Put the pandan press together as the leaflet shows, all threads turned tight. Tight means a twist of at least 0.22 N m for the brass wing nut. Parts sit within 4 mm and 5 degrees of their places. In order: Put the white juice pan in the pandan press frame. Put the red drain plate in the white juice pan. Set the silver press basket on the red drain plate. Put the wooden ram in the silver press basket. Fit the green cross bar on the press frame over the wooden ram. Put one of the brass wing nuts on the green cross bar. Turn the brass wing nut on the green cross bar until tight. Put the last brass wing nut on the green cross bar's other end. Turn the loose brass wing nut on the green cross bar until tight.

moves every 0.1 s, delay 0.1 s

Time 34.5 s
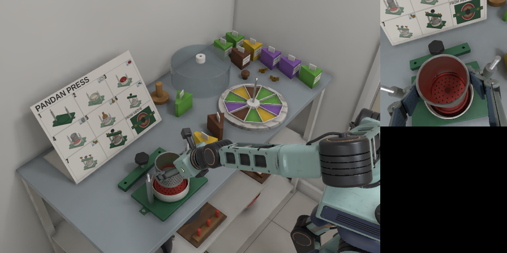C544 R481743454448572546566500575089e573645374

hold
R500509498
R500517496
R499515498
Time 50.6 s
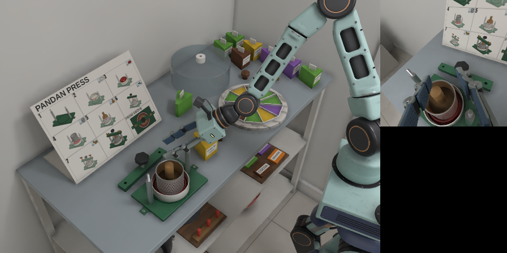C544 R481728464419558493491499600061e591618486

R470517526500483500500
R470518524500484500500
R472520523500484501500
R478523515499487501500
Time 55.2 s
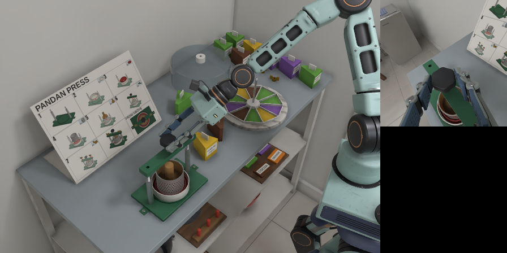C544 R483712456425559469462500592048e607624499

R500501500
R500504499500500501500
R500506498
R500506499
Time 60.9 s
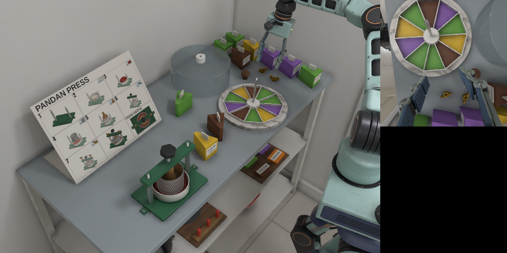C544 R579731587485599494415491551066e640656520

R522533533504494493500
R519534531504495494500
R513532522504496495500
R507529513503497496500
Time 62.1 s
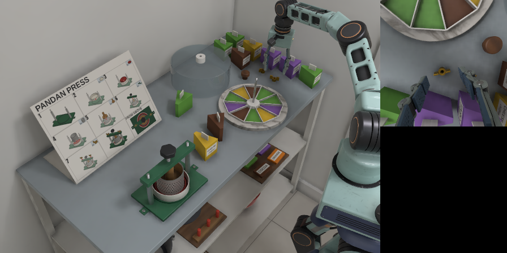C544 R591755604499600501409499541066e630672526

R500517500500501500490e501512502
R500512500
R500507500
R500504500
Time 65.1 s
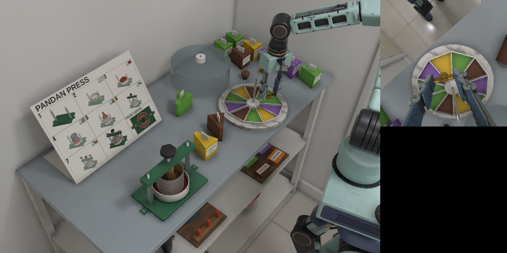C544 R571736538500600502410501457041e650639508

R469490456499482500500e481494503
R468490456499481500500e478496504
R468490457499481500500e474497504
R467490458499482500500e471497504
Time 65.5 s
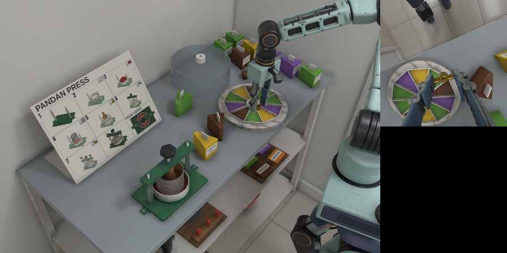C544 R557732518500600502425501434041e641636508

R466490459499482500500e468498504
R464490460499482500500e465500504
R463490461500482500500e461501503
R462490462500482500500e459502502
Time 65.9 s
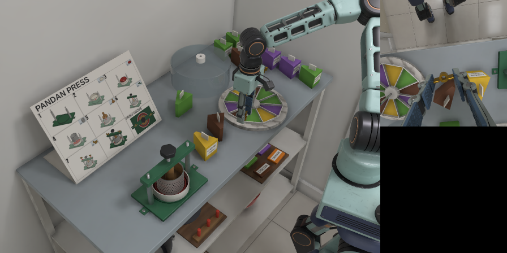C544 R542727500500600501446501416041e627634510

R459490465499482501500e456504500
R457490468499482501500e455505497
R454489472500481500500e452507495
R453489476500482500500e452510493
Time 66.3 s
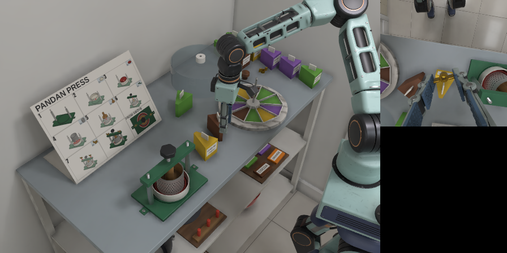C544 R524723484500600501472501404041e607636509

R451491479500482501500e452512491
R453493482500483501500e455513489
R462502487500486501500
R474510491500490501500
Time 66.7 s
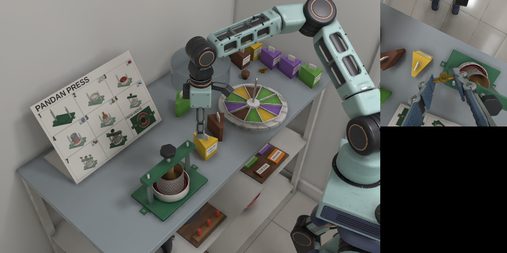C544 R504718474501600501499501400041e585641505

R488508496500495501500
hold
hold
R500500500
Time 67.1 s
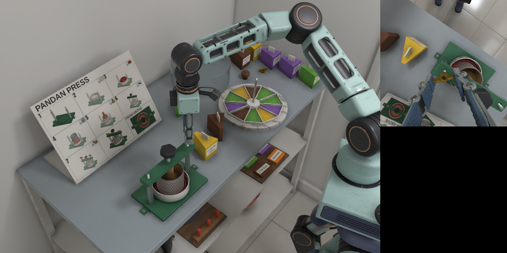C544 R497721471500600501509501400041e578644503

hold
R500502499
R499505499499500501500
R498508499
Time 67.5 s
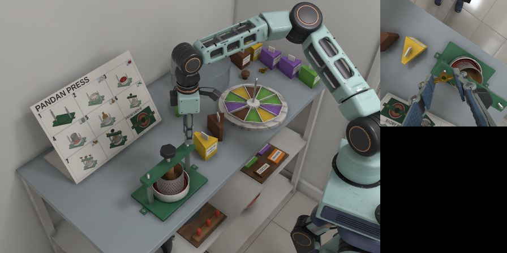C544 R497722471500600501508501400041e578644503

R499508500
R500507499
R500507500
R500507500
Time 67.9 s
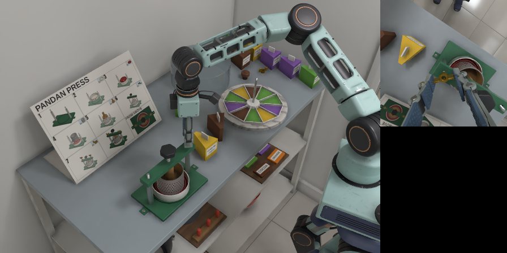C544 R496725471499600500508500400041e578646504

R500507500
R500504500
hold
hold
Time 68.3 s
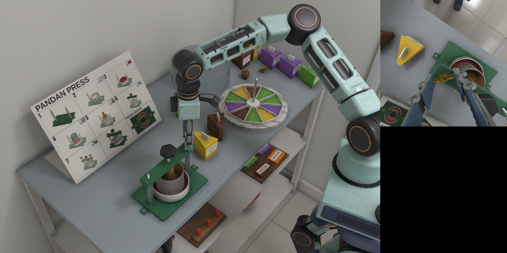C544 R496727471499600500508500400041e578646504

R500502500499523500500e500498498
R500503500499546500500
R500503500500555500500e500486491
R500503500500555499500
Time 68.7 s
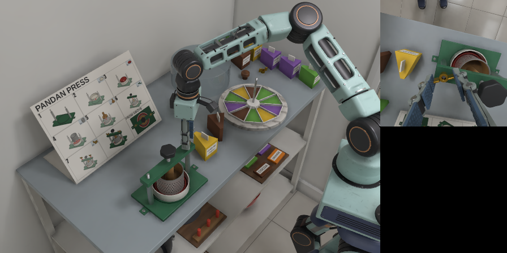C544 R496727471499600500465500406041e578644503

R500503500499556499500e500486489
R500503500500553500515
R500503500500533500500
R500501500500511500500
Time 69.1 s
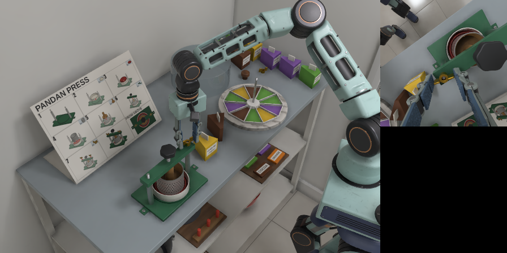C544 R496728471499600500410499457049e578637498

hold
R500499502e500503503
R495495512
R491493521
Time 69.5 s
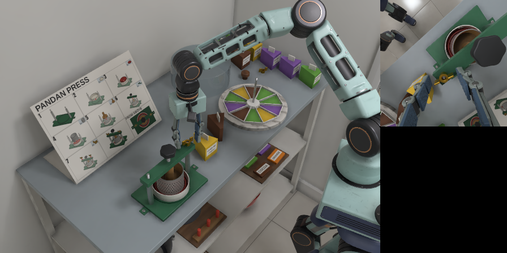C544 R496727472499600500408499461056e578637497

R494495515
hold
hold
R500500500500500500460
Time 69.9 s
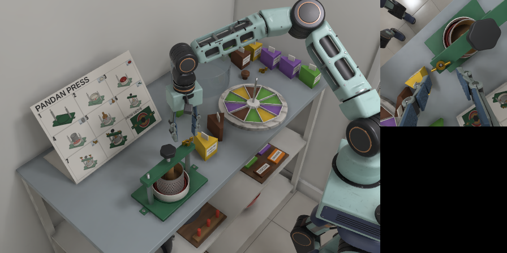C544 R494726477499600500408499461056e578638498

R500500500500500500460
R500500500500500500460
R500500500500500500460
R500500500500500500461
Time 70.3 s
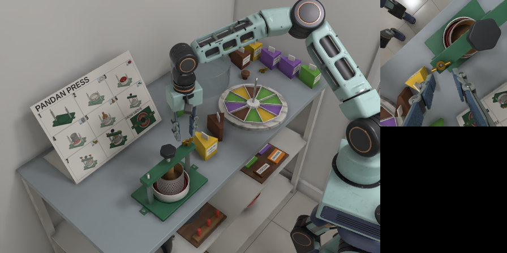C544 R494726477499600500408499461032e578638498

hold
hold
hold
hold
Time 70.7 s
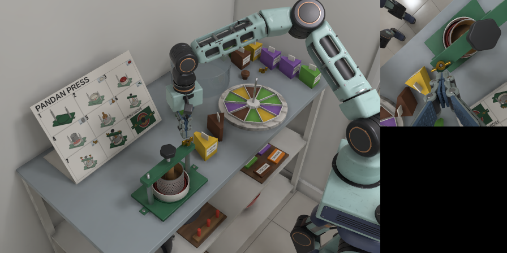C544 R494726477499600500408499461000e578638498

hold
R510500505501498500500
R519500507501495500500
R520499497500494500500e516494505
R516500484500493500500e509495502
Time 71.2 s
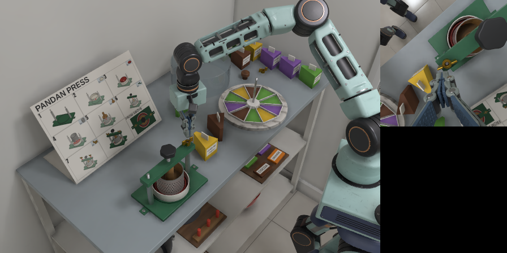C544 R498726479499600501409499458000e582636499

R513500477500493500500e505494498
R511500475500493499500e501495496
R498500480500494499500e491501495
R483501483500494500500e481507494
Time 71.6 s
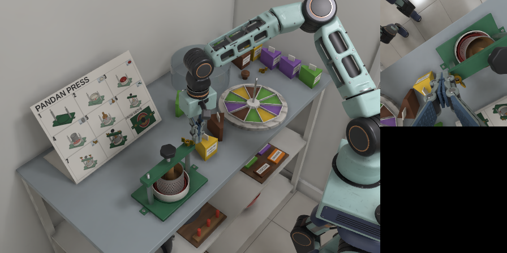C544 R504725470499600501414500449000e585634499

R476501484500494500500
R476501486499493500500
R478500499499493500500
R482500514500494500500
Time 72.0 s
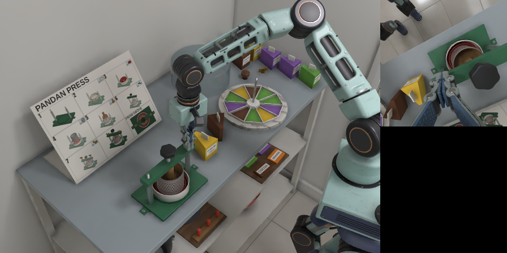C544 R496726463500600500420500440000e576637496

R482500521500494501500
R484500522500494501500e495512505
R498500520500494500500e504507509
R513500519500493500500e515499512
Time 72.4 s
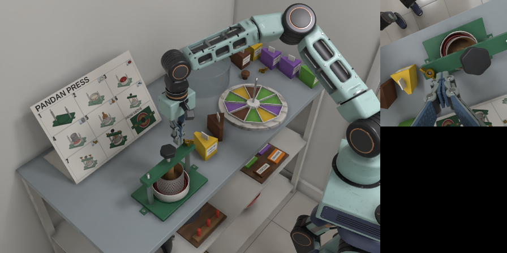C544 R488726471500600500426500432000e572643497

R520500520501493501500e521496513
R521500518501494500500
R521500505500494500500
R521500491500494500500
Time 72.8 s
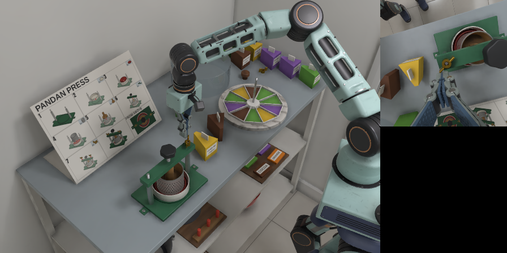C544 R495726479499600500433500426000e579641502

R522500483500494499500
R520500482500493499500e509494501
R506500480500493500500e498500499
R491500478500494500500
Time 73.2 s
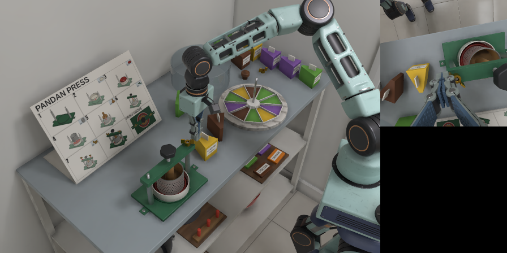C544 R503726473499600501440500420000e585637502

R484501476500494499500
R483501478499493499500
R481500492499494500500
R478500506500494501500e485513499
